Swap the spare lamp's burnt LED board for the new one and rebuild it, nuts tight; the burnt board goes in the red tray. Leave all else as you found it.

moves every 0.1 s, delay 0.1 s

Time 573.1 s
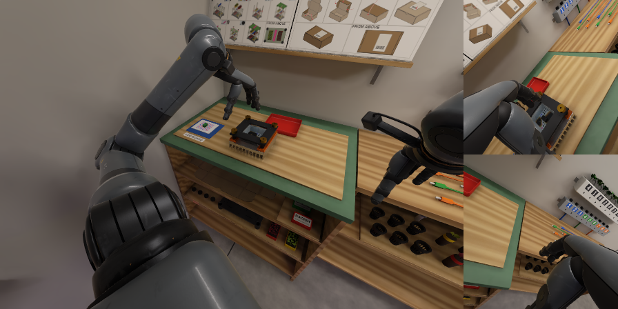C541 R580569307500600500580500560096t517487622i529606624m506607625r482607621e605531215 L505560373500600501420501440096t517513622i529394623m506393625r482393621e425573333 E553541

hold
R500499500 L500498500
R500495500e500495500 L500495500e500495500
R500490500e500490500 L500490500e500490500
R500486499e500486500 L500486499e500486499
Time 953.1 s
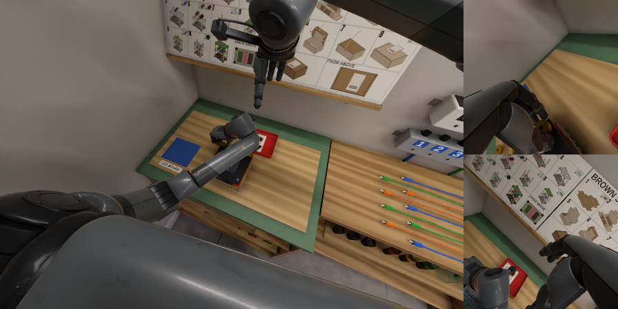C555 R516564345499600500527500596096t517487622i529606623m506607625r482607621e592526286 L486652370500600500580500440021t517475623i525437624m506437624r487460565e446613289 E516556

L500499498500543500500r500500497
L499499499500552499500t501484496i500506499m500506498r500500497e443495492
L499500499500554499500r500500497
L499500500500555500500i499507498r500500497
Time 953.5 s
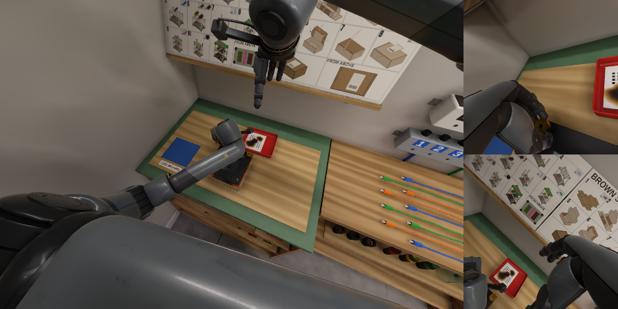C555 R516564345499600500527500596096t517487622i529606623m506607625r482607621e592526286 L487652369499600500521500402018t518472623i525437624m506437623r487460561e425611286 E516556

L499500500500554500500r500500497e450474504
L498499500500554499500
L498500500500554499500
L499500500500553499500t499485496r500499499
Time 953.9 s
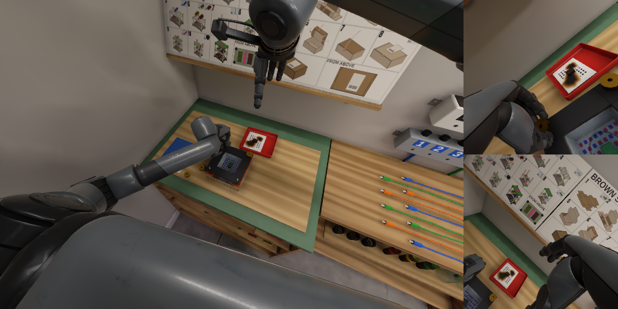C555 R516564345499600500527500596096t517487622i529606623m506607625r482607621e592526286 L487652369499600500443499418018t518472623i525437624m506437624r487460558e406598291 E516556

L499500499499551499500
L500500499499548499500
L500499499499546500500r500499499
L500499498499547500500
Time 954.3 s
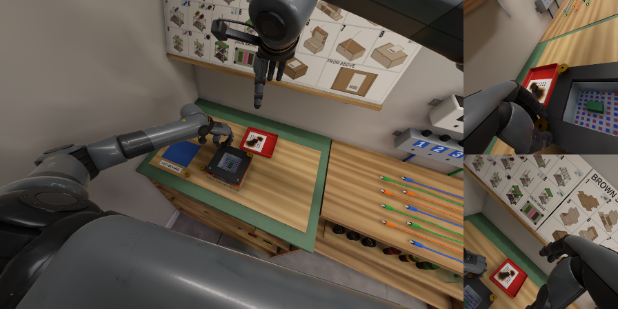C555 R516564345500600500527500596096t517487622i529606623m506607625r482607621e592526286 L487652369498600500403499477018t517472623i525437624m506436624r487459557e404583304 E516556

L500499498499550499500
L499498499499552499500
L499498499499553499500
L499499500500554499500
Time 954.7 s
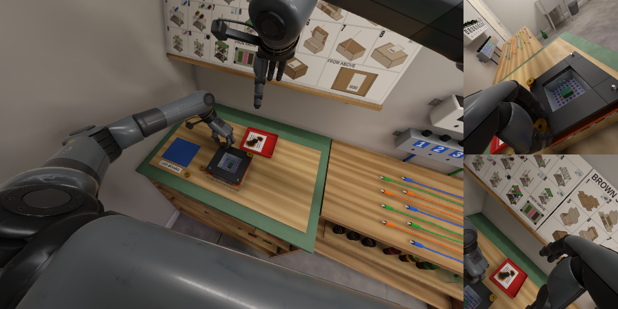C555 R516564345500600500527500596096t517487622i529606623m506607625r482607621e592526286 L486652369500600500414500551018t516472623i525437624m506436624r487458557e419581315 E516556

L498500500500550500500
L499500499500531501500
L499500499500511501500
hold
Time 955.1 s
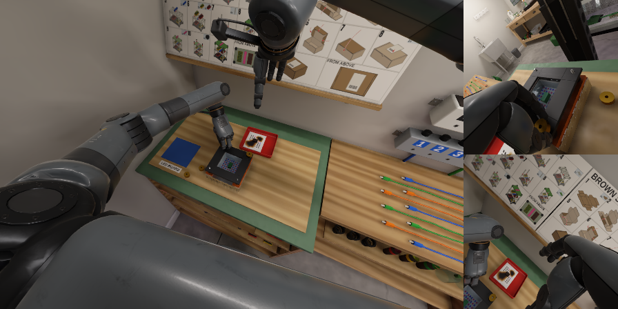C555 R516564345499600500527500596096t517487622i529606623m506607625r482607621e592526286 L486652369500600500448500585018t516472623i525438624m506437624r487458557e432580320 E516556

hold
Lt502489497i500505498m500506498r500499500
L500500499501499501500t501496499i500502499m500502499
L500500500501498501500t500501500i500499500m500499500r500501500
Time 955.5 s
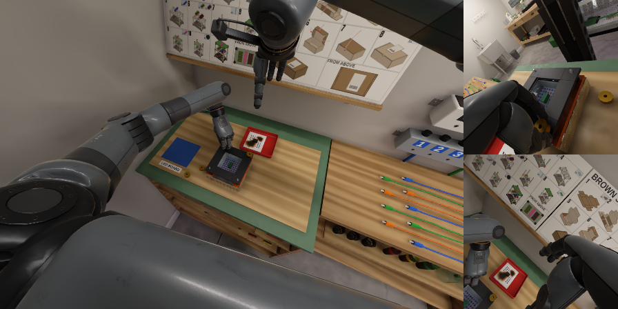C555 R516564345499600500527500596096t517487622i529606623m506607625r482607621e592526286 L486652369500600500448500585019t516473623i525438624m506437624r486457557e433580321 E516556

L500499500500494500500t500501500i500498500m500498500r500501500
L501498499500475500500t500501500i500498500m500498500
L502497498500454500500t500502500i500498500m500498500
L501496498500445500500t500504499i501494500m500494500r500500502e445504474
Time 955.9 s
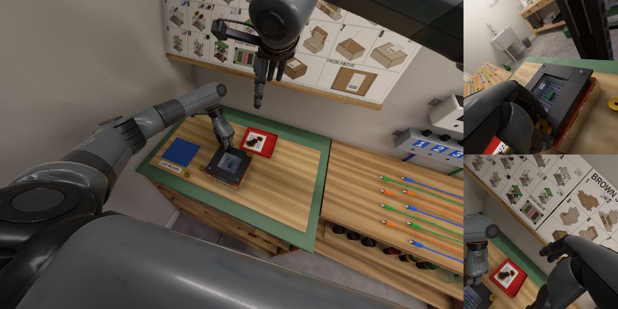C555 R516564345499600500527500596096t517487622i529606623m506607625r482607621e592526286 L486652369499600500420499560025t516476624i525435624m506434624r487458557e422582316 E516556

L502497498500444500500t501505500i501493501r500501505
L502499499501446500500t501503500m500495500r500502506
L502500501501450500500r500501506
L501500501500454499500i500499500r500500505
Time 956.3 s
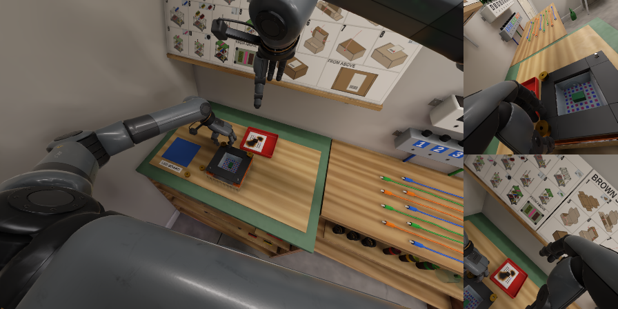C555 R516564345499600500527500596096t517487622i529606623m506607625r482607621e592526286 L487651369498600500401498485035t517480623i526428625m506428624r487460563e405582306 E516556

L500500502501457499500t500499500
L499500502501456499500e495525474
L500499501501453499500
L499499501501449500500
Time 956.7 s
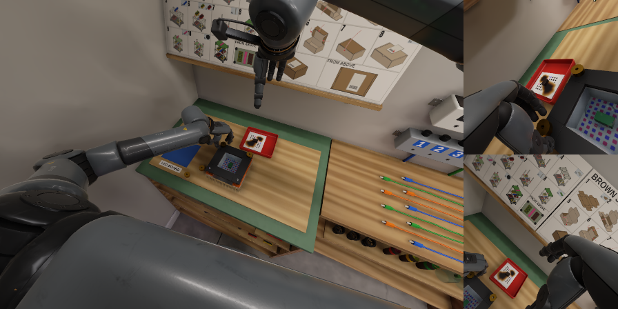C555 R516564345499600500527500596096t517487622i529606623m506607625r482607621e592526286 L487651369499600499426499433035t517479623i526428625m506427624r487460566e402587298 E516556

L500499501501446501500
L501500500501443501500
L501501499501443501500
L501501499501443501500
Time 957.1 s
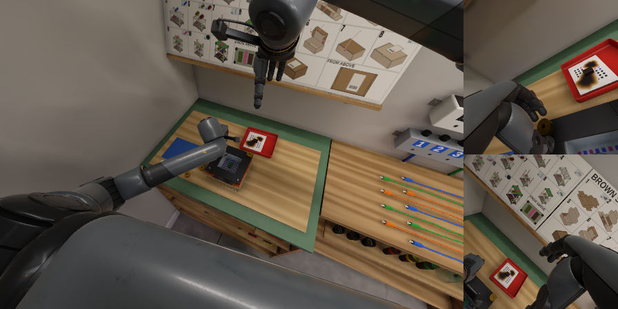C555 R516564345500600500527500596096t517487622i529606623m506607625r482607621e592526286 L486652369500600499509499400035t517479623i526428625m506427624r487460566e419608288 E516556

L500502499501443501500e557517504
L500502501501446501500
L500501503501453502500
L500500502500471502500
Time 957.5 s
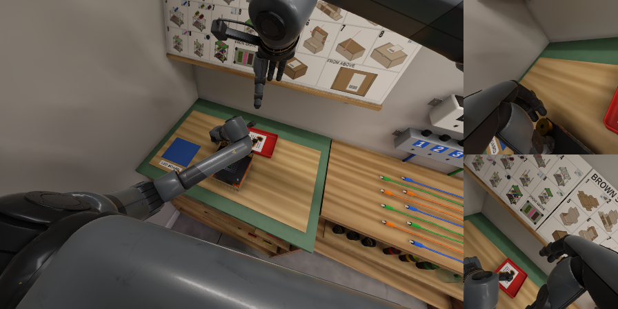C555 R516564345500600500527500596096t517487622i529606623m506607625r482607621e592526286 L486653370500600500578500437035t517479623i526428625m506427624r487460566e442613290 E516556

L500499500500490501500
hold
hold
hold
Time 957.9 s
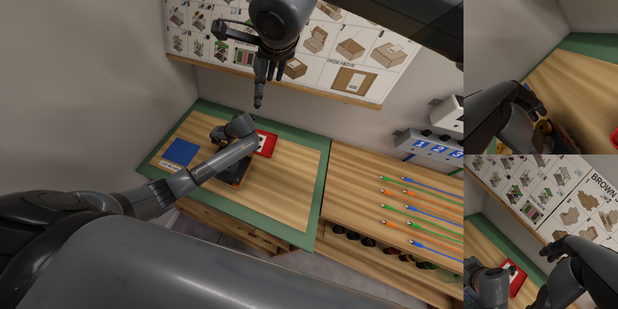C555 R516564345500600500527500596096t517487622i529606623m506607625r482607621e592526286 L486652370500600500583500444035t517479623i526428625m506427624r487460566e445612291 E516556

hold
L501500501
hold
hold
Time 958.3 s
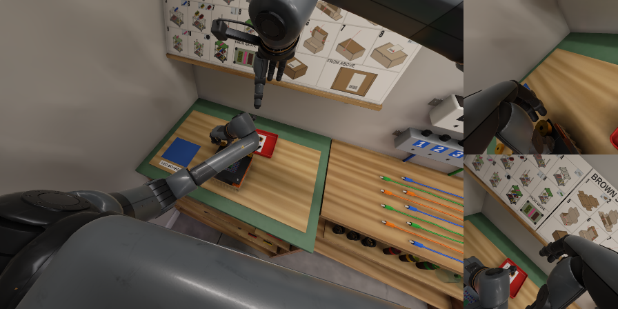C555 R516564345499600500527500596096t517487622i529606623m506607625r482607621e592526286 L486652370499600500583501444035t517479623i526428625m506427624r487460566e445612291 E516556

L499500500
hold
hold
Lt500495500i499505500m500505500
L501500500500501500500t500490500m500510500
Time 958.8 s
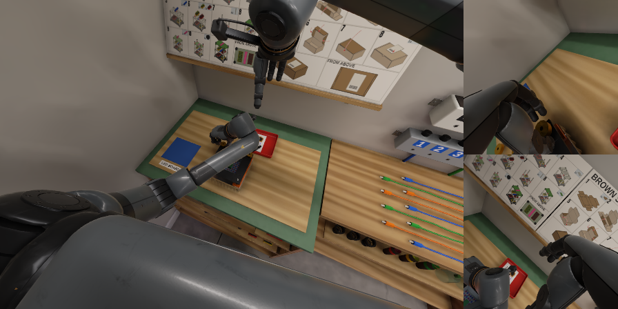C555 R516564345500600500527500596096t517487622i529606623m506607625r482607621e592526286 L486652370499600500583500444034t517479623i526428625m506427624r487460566e445612291 E516556

Lt500494501i499506500
L500500500500501499500t500502500i499506500m500504500
L499500500500502499500t501498499i500501500m500499500
L499500500500505500500t501491498i500502499m500501499r500500499
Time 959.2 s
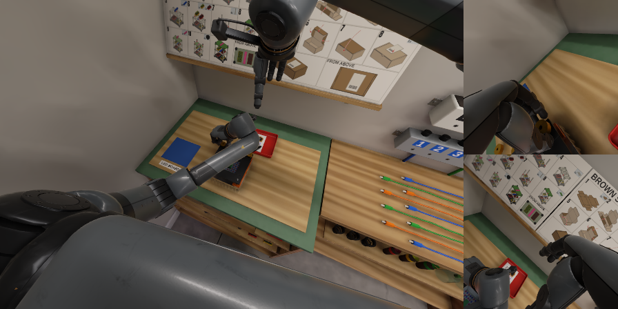C555 R516564345499600500527500596096t517487622i529606623m506607625r482607621e592526286 L486652370500600500582500443024t516476624i525436625m506436624r487460566e444612291 E516556

L501500499500523500500t501485496i500504498m500504498r500500497e473500497
L501499498500543500500t501483496i500506498m500505498
L499499498501553500500t501485496m500506498r500500497
L499500499501555499500t501485496i500506498m500508497r500500497e443485494
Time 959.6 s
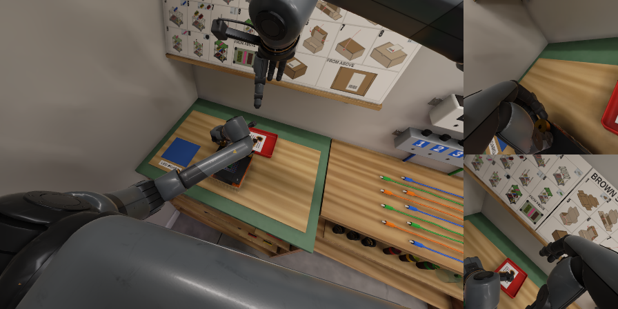C555 R516564345499600500527500596096t517487622i529606623m506607625r482607621e592526286 L487652370500600500550500413019t518472623i525437624m506436624r487459564e428611288 E516556

L499499500500555499500t500485496
L499499500500555500500r500500497
L499499501500554500500e457465512
L498499501500554499500r500499497
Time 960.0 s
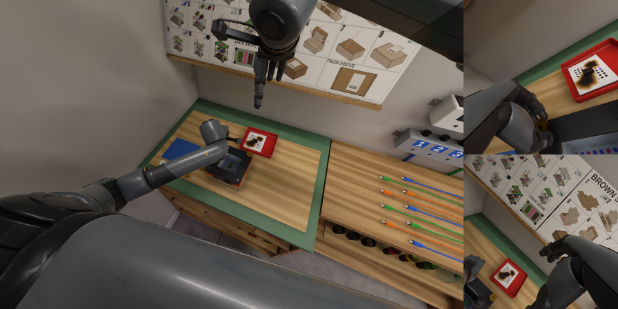C555 R516564345499600500527500596096t517487622i529606623m506607625r482607621e592527286 L487652369499600500469499405018t518472623i525438624m506436624r487459560e408600291 E516556

L499499500500551499500
L499499500500548499500
L500499500500546499500t498485496r500499499
L500499500500544499500
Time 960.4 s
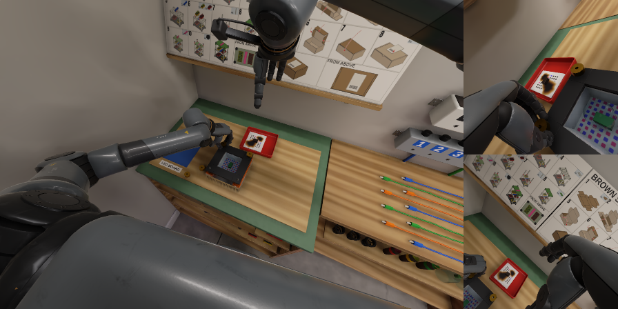C555 R516564345500600500527500596096t517487622i529606623m506607625r482607621e592526286 L487652369499600500413499451018t518471623i525437624m506436624r487458558e402582302 E516556

L501499500500546499500
L501498500499547499500
L501498500499550499500
L500498500500554499500
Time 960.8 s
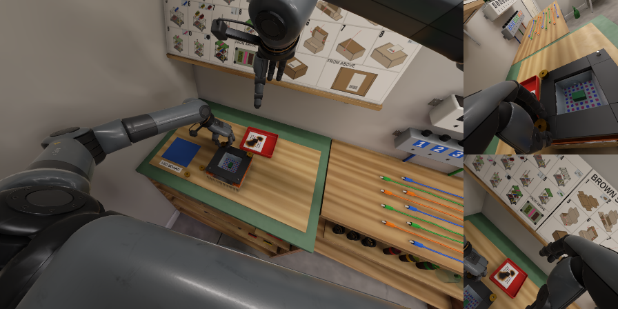C555 R516564345500600500527500596096t517487622i529606623m506607625r482607621e592526286 L487652369499600500402499518018t517471623i525438623m506436624r486458557e413580313 E516556

L500499501500555499500
L500500501500553500500
L500499501499536500500
L501499500499515500500
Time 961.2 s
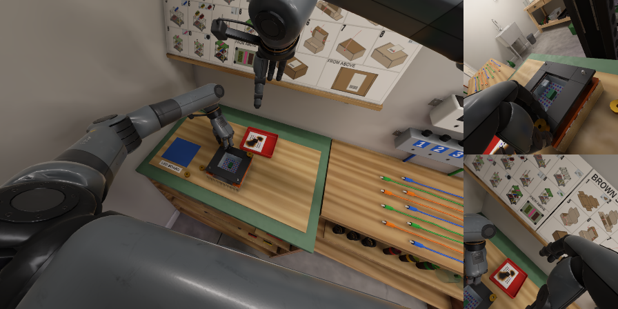C555 R516564345500600500527500596096t517487622i529606623m506607625r482607621e592526286 L486652369500600500442500582018t517471623i525438623m506436624r486458557e432579321 E516556

hold
hold
Lt500487496i500504499m500507497
L502499500500499501500t500495499i500502500m500503499
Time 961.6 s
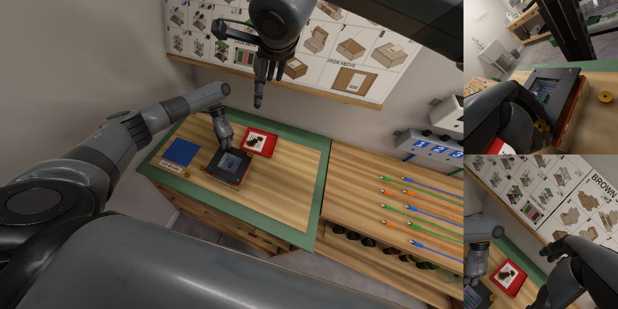C555 R516564345500600500527500596096t517487622i529606623m506607625r482607621e592526286 L486652369500600500448500585018t517471623i525438623m506436624r486458557e433578321 E516556

Lt500501500i500499500m500499500
L502499499501495500500t500501500m500499500
L503498499501475500500t500501500i500498500m500498500
L503496498500454500500t499501500i500498500m500497500e453503482
